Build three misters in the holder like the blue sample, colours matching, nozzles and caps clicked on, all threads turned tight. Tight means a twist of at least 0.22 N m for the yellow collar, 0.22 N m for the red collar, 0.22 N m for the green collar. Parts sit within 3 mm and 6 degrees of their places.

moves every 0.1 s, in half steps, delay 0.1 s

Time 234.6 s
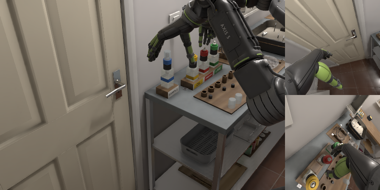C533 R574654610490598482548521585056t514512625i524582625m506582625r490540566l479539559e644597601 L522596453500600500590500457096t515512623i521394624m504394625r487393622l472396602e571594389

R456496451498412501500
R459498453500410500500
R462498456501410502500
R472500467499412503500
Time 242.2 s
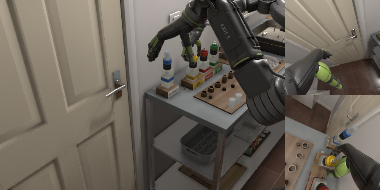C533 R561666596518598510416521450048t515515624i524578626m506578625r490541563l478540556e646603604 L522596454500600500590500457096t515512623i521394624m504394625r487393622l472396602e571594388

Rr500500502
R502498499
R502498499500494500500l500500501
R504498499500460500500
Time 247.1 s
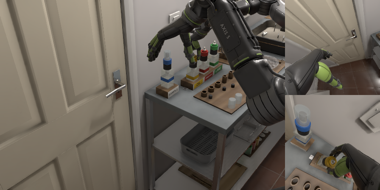C533 R561666596513598484439521576036t514521624i524572626m506573625r490540560l479540554e646605605 L522596453500600500590500457096t515512623i521394624m504394625r487393622l472396602e571594388

R504498499499606498500t503522495i498487497r500501497l500501498
R504498499501606497500
R504498499502606499500l500501499
R506498498500606500500t504522494r499501499l500501499
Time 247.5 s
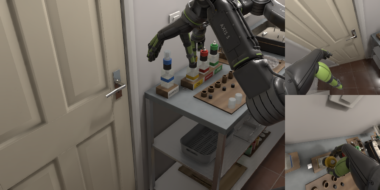C533 R560666595497598480513521597036t514521624i524572626m506572625r491541557l479541552e635602598 L522596453500600500590500457096t515512623i521394624m504394625r487393622l472396602e571594388

R506498498500606500500
R504498499499604498500
R504498499500604500500r500501499
R503498497500606500500
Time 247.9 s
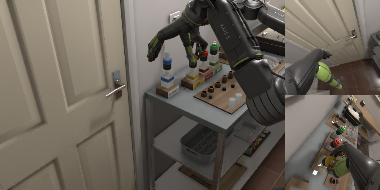C533 R560667595484598488579520558036t514522624i524572626m506572625r490542556l478542551e625605591 L522596453500600500590500457096t515512623i521394624m504394625r487393622l472396602e571594388

R503498497500606500500
R502498499500604500500
R502498499500604500500
R504498499501606502500e493512498
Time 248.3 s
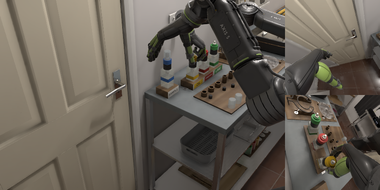C533 R560667595480598503597520484036t515522624i524572626m506572625r490542556l478542551e619610587 L522596453500600500590500457096t515512623i521394624m504394625r487393622l472396602e572594388

R504498499501606502500
R503496501501604502500
R503498501500604500500
R501498502500606500500
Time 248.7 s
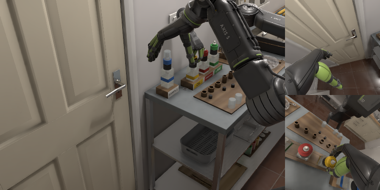C533 R560667595488598517556521420036t515522624i524572626m506572625r490542556l478542551e620612589 L522596453500600500590500457096t515512623i521394624m504394625r487393622l472396602e572595388

R501498502501606502500
R503498501503606501500
R503498501502606499500e562478538
R501498504501606502500
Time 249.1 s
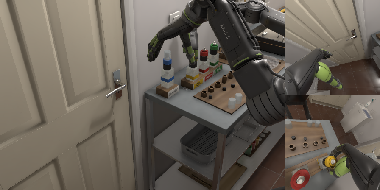C533 R560667595505598521481521404036t515522624i524572626m506572625r490542556l478542551e631612598 L522596453500600500590500457096t515512623i521394624m504394625r487393622l472396602e572595388

R501498504501606502500
R503498503503604501500t504520495i498488497r500501500
R503498501503572501500t502509499i499495499m500496499
R504498499501530502500t500499500i500501500m500501500r500499500
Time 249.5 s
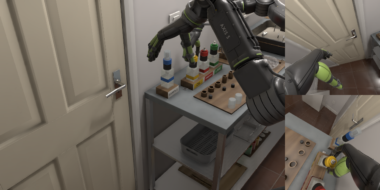C533 R560667596518598511420521444036t515521624i524572626m506572625r490543556l478542551e644605604 L522596453500600500590500457096t515512623i521394624m504394625r487393622l472396602e571594388

Rt499497500i500502500m500503500r500499500
Rt500496500i500504500m500505500
Rt500495500i500505500m500505500r500499502l500499502
Rt500497500m500503500r500499506l501497503
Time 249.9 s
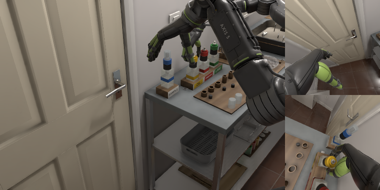C533 R561667595518598510416521450043t515518625i524576626m506576625r490542556l478542551e646604604 L522596453500600500590500457096t515512623i521394624m504394625r487393622l472396602e571594388

Rr500499506l500498505
Ri499500500r500499503l500499503
Rr500500502l500500502
Rr500500502l501500502
Rr500500502
